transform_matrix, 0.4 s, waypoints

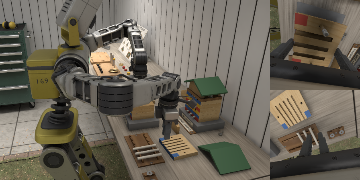R 390 -270 132, 0 0 -100, 0 -100 0, 18. L 338 64 115, 0 0 -100, 99 13 0, 110. Base. Camera 168 -1045 666, 12 90 -41, 99 -13 1
right matrix: 1.000 0.001 0.002 0.390 0.001 -1.000 -0.001 -0.270 0.002 0.001 -1.000 0.132; gripper: 0.018
left matrix: -0.135 0.991 -0.002 0.338 0.991 0.135 0.001 0.064 0.001 -0.002 -1.000 0.115; gripper: 0.110
base: 0.000 0.000 0.000

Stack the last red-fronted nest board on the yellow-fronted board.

right matrix: 1.000 -0.011 0.002 0.376 -0.011 -1.000 -0.002 -0.270 0.002 0.002 -1.000 0.106
left matrix: -0.136 0.991 -0.003 0.340 0.991 0.136 0.001 0.052 0.001 -0.003 -1.000 0.117
